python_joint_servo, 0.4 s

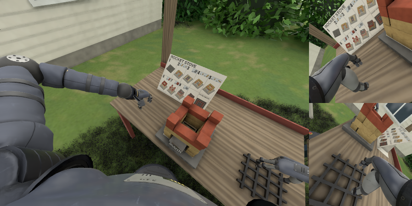R joints 109 114 -134 96 120 -59 -93, 268 -514 879, 1 -1 -100, 51 86 0, 76, tips 15 1 125, 24 92 126, 6 92 126, -10 41 66, -22 39 59. L joints 95 49 -125 115 42 -36 63, 502 158 924, 0 0 -100, -86 51 1, 61, tips 15 -8 124, 23 -85 125, 6 -85 126, -10 -40 66, -22 -39 59. Torso joints 764. Base. Camera 122 15 1467, 59 12 -80, 21 -98 0
right.servo_j([1.900, 1.996, -2.340, 1.683, 2.095, -1.022, -1.615])
right.gripper.move(0.076)
right.move_thumb(0.015, 0.001, 0.125)
right.move_index(0.024, 0.092, 0.126)
right.move_middle(0.006, 0.092, 0.126)
right.move_ring(-0.010, 0.041, 0.066)
right.move_little(-0.022, 0.039, 0.059)
left.servo_j([1.661, 0.859, -2.173, 2.005, 0.731, -0.633, 1.096])
left.gripper.move(0.061)
left.move_thumb(0.015, -0.008, 0.124)
left.move_index(0.023, -0.085, 0.125)
left.move_middle(0.006, -0.085, 0.126)
left.move_ring(-0.010, -0.040, 0.066)
left.move_little(-0.022, -0.039, 0.059)
torso.move(0.764)
base.move(0.000, 0.000, 0.000)

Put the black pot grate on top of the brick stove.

right.servo_j([1.955, 2.026, -2.471, 1.607, 2.104, -1.026, -1.778])
right.move_middle(0.006, 0.093, 0.126)
right.move_little(-0.021, 0.039, 0.059)
left.gripper.move(0.062)
left.move_little(-0.021, -0.039, 0.059)
